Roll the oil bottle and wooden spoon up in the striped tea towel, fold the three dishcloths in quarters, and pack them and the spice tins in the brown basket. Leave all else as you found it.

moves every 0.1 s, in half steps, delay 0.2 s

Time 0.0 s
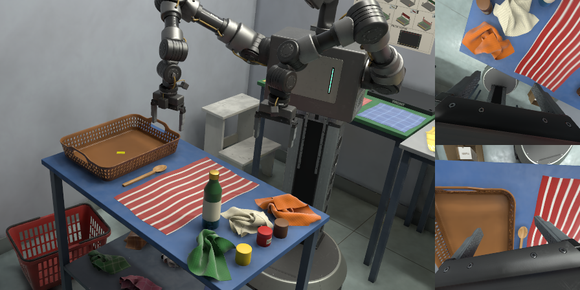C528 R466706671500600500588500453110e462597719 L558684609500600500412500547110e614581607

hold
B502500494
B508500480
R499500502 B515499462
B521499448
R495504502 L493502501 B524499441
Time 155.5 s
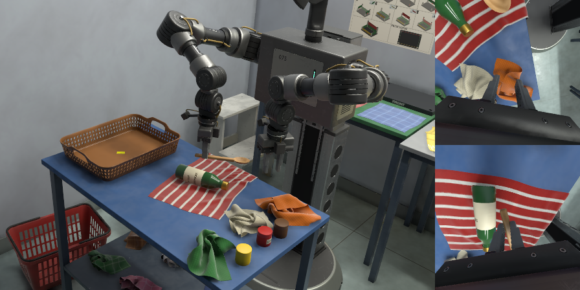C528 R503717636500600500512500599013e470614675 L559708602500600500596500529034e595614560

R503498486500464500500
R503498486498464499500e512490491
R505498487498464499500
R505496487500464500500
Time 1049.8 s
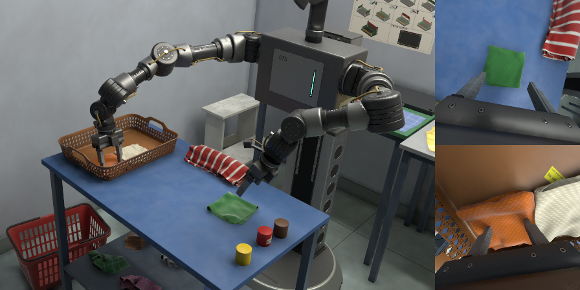C528 R418736642513598488566501575067e458646687 L538714582463590524561504579090e618626549

hold
hold
R498506499500502500508
R497506496502502501500
R497506496
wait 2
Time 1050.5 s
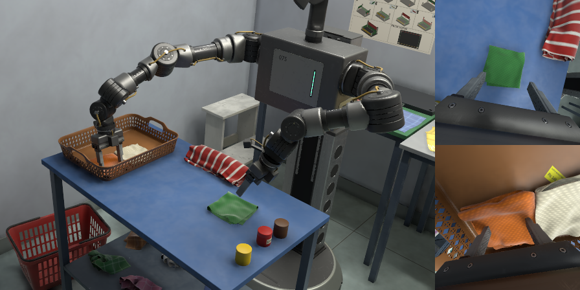C528 R417736642513598488566501575074e459646686 L538714582463590524561504579090e618626549

R498506499
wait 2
R500484500
R501464498
R499454497
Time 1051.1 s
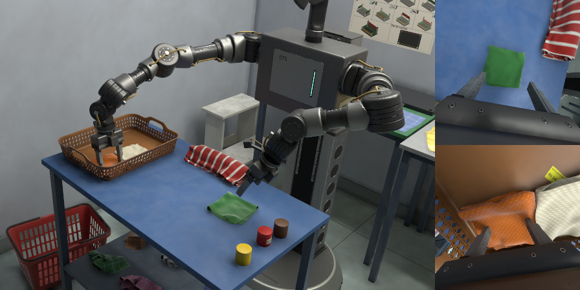C528 R417736642512599488566501575074e459646686 L538714582463590524561504579090e618626549

R501454498500498500500
R502470501
hold
hold
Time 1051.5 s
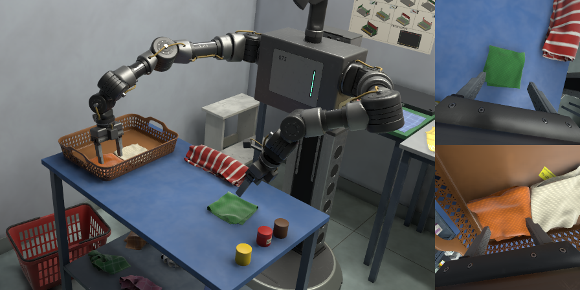C528 R417728642512599488566501575075e458640687 L538714582463590524561504579090e618626549

R498500499
hold
R503494499498500499495 L503498499498502499475
R508468498 L513490493491510500500
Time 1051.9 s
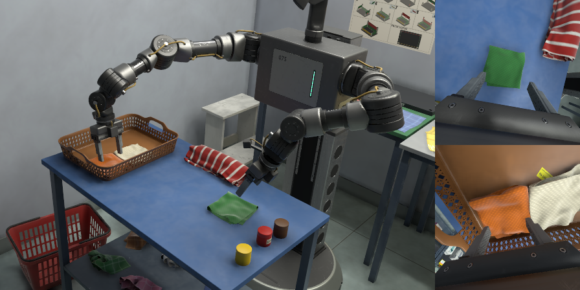C528 R417727642513599489566500575075e458639687 L538714582463590524561504579090e618626549

R514442496500502500500e491462516 L523480487485518503500
R521430495e496456516 L526474485480524503500
R524436493 L527474483481524501500
R537454481 L524474481482524499500
